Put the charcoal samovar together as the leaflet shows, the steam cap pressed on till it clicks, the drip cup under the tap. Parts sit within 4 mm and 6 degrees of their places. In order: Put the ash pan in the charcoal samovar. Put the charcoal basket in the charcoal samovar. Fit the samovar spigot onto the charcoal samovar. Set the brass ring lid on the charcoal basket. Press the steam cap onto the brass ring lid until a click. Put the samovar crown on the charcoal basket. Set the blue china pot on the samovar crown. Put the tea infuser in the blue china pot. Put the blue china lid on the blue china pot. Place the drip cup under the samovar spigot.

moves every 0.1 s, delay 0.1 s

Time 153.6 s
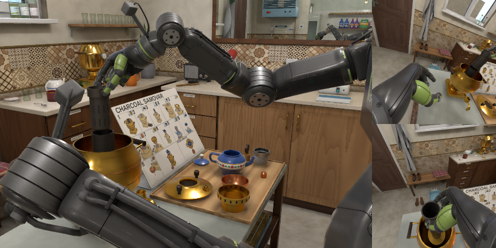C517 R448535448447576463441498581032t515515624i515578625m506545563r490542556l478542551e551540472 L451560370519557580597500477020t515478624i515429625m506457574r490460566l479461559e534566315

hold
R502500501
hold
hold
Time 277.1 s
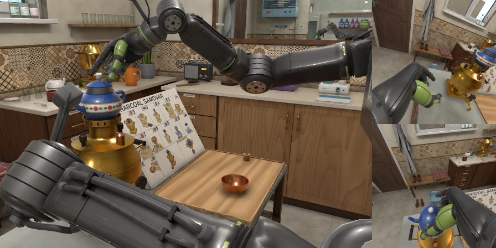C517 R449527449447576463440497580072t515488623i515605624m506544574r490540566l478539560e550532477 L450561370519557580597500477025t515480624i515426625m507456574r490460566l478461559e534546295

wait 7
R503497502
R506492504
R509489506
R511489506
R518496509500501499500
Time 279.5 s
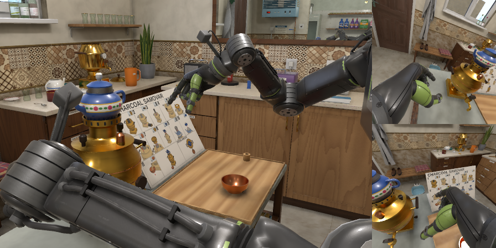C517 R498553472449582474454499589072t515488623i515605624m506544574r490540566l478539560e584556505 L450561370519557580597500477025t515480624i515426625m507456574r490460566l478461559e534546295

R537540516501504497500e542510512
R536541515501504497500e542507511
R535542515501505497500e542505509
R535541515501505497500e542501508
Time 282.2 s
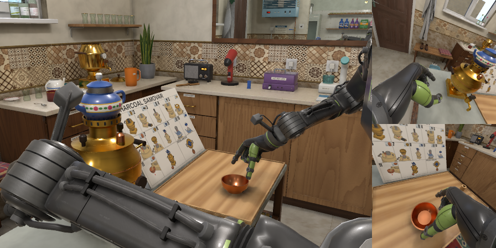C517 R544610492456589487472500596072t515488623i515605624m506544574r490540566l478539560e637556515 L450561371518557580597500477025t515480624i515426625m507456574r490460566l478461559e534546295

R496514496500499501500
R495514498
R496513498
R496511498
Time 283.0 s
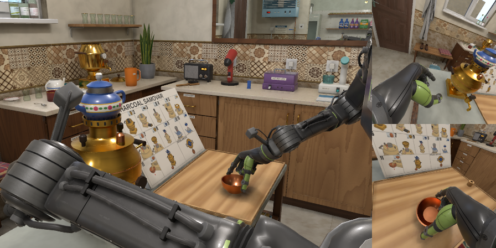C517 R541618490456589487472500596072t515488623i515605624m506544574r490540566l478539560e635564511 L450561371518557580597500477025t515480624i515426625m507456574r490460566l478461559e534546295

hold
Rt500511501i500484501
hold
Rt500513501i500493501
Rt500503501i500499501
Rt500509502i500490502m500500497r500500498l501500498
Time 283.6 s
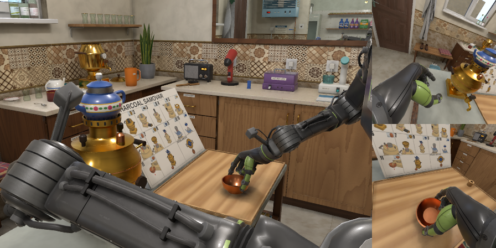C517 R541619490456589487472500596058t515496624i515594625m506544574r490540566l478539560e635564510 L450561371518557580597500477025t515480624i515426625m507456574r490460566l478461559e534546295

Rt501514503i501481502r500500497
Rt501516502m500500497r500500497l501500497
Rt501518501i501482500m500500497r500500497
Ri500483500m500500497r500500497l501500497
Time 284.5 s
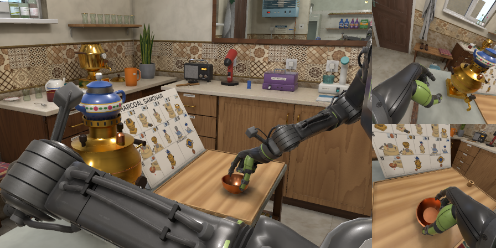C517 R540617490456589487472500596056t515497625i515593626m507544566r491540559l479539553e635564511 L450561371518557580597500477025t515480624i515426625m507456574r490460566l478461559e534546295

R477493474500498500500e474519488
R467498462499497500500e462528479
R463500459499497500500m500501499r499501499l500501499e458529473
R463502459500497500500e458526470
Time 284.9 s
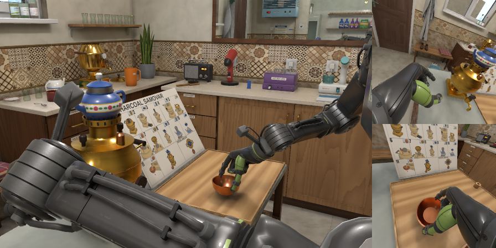C517 R530614479456589485469501595056t515497625i515593626m507544563r491541557l479540552e626571506 L450561371518557580597500477025t515480624i515426625m507456574r490460566l478461559e534546295

R463502459500497500500e457520469
R464502459500497500500r500502499l500501500e458516469
R464502459500496500500e459512468
R463502459500496500500e459508467
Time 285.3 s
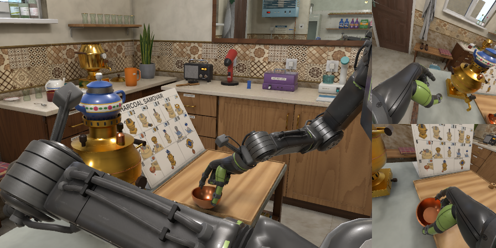C517 R512615458457589483464500593057t515497625i515593626m507545563r490543556l478542551e603581489 L450561371518557580597500477025t515480624i515426625m507456574r490460566l478461559e534546295

R464501460499497500500e461503467
R464501460499497501500e462500466
R464502460500497501500e463497465
R465502461500497500500e464494465
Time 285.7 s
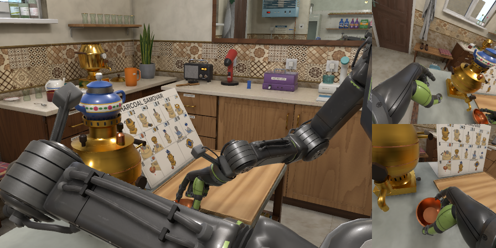C517 R497615443458589481460501592057t515497625i515593626m507545563r490543556l478542551e591582478 L450561370518557580597500477025t515480624i515426625m507456574r490460566l478461559e534546295

R467501463499497500500e467491465
R472501469499497500500e473491470
R481501479e481492479
R491500489500499501500
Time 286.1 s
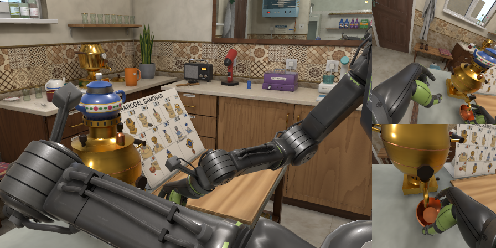C517 R483616427459589479456501590057t515497625i515593626m507545563r490543556l478542551e576579461 L450561370519557580597500477025t515480624i515426625m507456574r490460566l478461559e534546295

R498500496
R501500500
hold
hold
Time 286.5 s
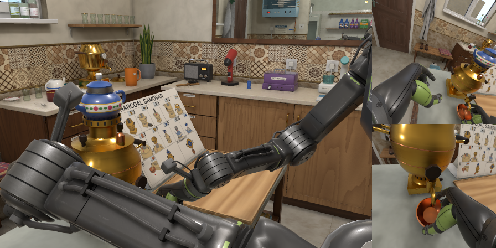C517 R482616426459589479456501590057t515497625i515593626m507545563r490543556l478542551e575578460 L450561371518557580597500477025t515480624i515426625m507456574r490460566l478461559e534546295

hold
R500506500
R500510499
R501511499
R501508500500500501500
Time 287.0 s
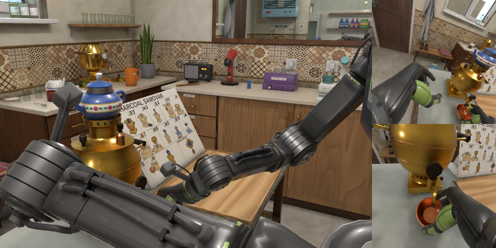C517 R482618425459589479456501590057t515497625i515593626m507545563r490543556l478542551e575578459 L450561370518557580597500477025t515480624i515426625m507456574r490460566l478461559e534546295

R501505501
hold
hold
Rt502517502
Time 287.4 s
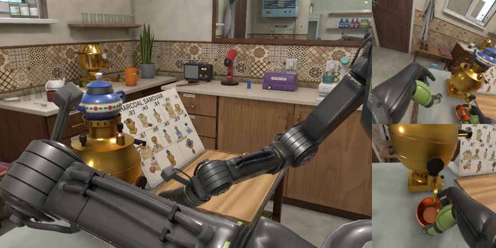C517 R482620425458588479456500590057t515497625i515593626m507545563r490543556l478542551e576579459 L450561370518557580597500477025t515480624i515426625m507456574r490460566l478461559e534546295

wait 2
Rt500509501i500491501
Rt499500500i500501500
Rt499498500i500502500
Rt499496500i500504500
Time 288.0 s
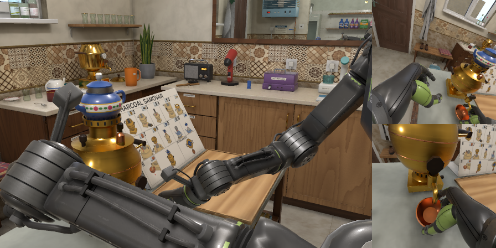C517 R482620425458588479456500590060t516495625i515595625m507545563r490543556l478542551e576579459 L450561370519557580597500477025t515480624i515426625m507456574r490460566l478461559e534546295

Rt499493499i500510499m500499503r500499502l500499501
Rt500493498i500510498m500499507r500497503l501498505
Rt500496499m500498507r500499505l500499503
Rm500500506r500499503l501498503
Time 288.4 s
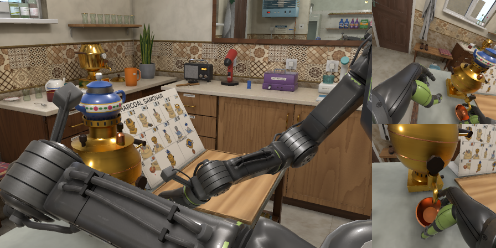C517 R482620425458588479456500590071t515488623i515605624m507544568r490541558l478540554e576579459 L450561371519557580597500477025t515480624i515426625m507456574r490460566l478461559e534546295

Rm500500504r500500502l501498503
Rm500500503r500500502
Rr500500502l500500502
Rm500500501r500500502
Rr500500502l500500501
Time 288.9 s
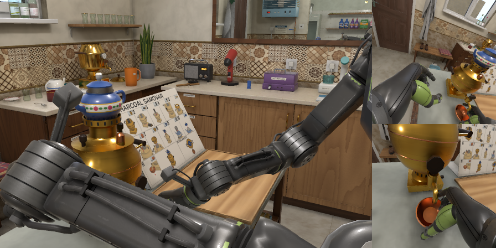C517 R482620425458588479456500590072t515488623i515606624m507543574r490541563l478539558e576579459 L450561370519557580597500477025t515480624i515426625m507456574r490460566l478461559e534546295

Rr500500502l500500502
R502497501r500500502
R503492501
R504487502r500500501
R505486503
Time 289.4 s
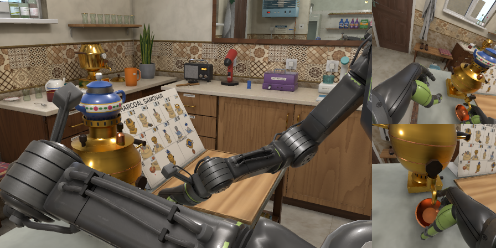C517 R482617426458588479456500590072t515488623i515606624m507543574r490541565l478539560e576579460 L450561370519557580597500477025t515480624i515426625m507456574r490460566l478461559e534546295

R510484508499499501500
R519480518498498503500e513503527
R526477527497498505500e522504537
R531476532497497506500e529504541
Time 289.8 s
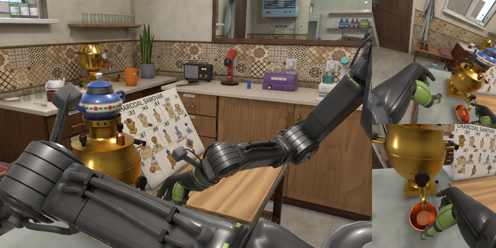C517 R488609431456587477454500589072t515488623i515606624m507543574r490541566l478539560e579580466 L450561370519557580597500477025t515480624i515426625m507456574r490460566l478461559e534546295

R533476533497497507500e533501541
R533476533497497507500e535498541
R530478530496497506500e533494536
R526482527497497505500e530492532
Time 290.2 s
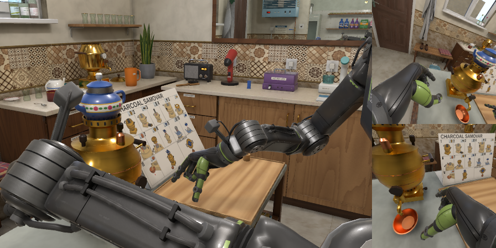C517 R503597446448580470450501587072t515488623i515606624m507543574r490541566l478539560e597580488 L450561371519557580597500477025t515480624i515426625m507456574r490460566l478461559e534546295

R520486521498498504500e523492524
R514491514499499503500e515494516
R508495507499499502500
hold
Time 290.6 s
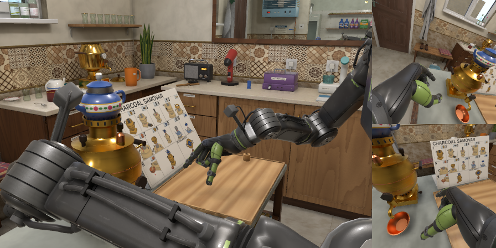C517 R509593452446577467448500585072t515488623i515606624m507543574r490541566l478539560e604578495 L450561371519557580597500477025t515480624i515426625m507456574r490460566l478461559e534546295

hold
hold
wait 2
R502501502
hold
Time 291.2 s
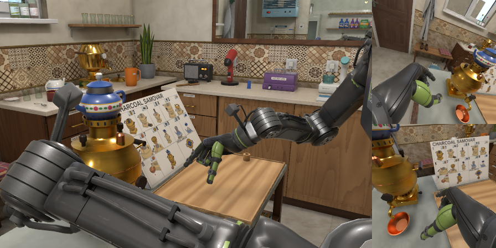C517 R509592452445577466448500585072t515488623i515606624m507543574r490541566l478539560e605577495 L450561371519557580597500477025t515480624i515426625m507456574r490460566l478461559e534546295

hold
hold
hold
hold
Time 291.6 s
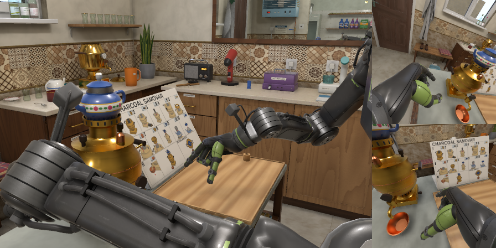C517 R509592452445577466448500585072t515488623i515606624m507543574r490541566l478539560e605577496 L450561371519557580597500477025t515480624i515426625m507456574r490460566l478461559e534546295

hold
hold
hold
hold
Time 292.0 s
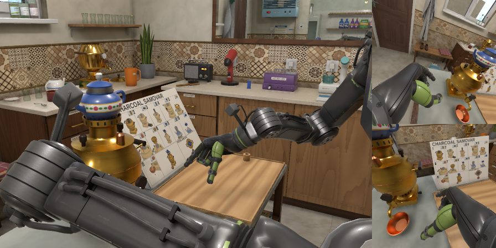C517 R509592452445577466448500585072t515488623i515606624m507543574r490541566l478539560e605577496 L450561370518557580597500477025t515480624i515426625m507456574r490460566l478461559e534546295

hold
hold
hold
hold
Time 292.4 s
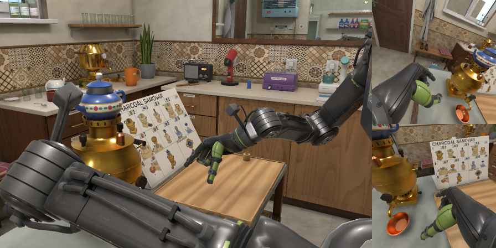C517 R509592452445577466448500585072t515488623i515606624m507543574r490541566l478539560e605577496 L450561370518557580597500477025t515480624i515426625m507456574r490460566l478461559e534546295

done
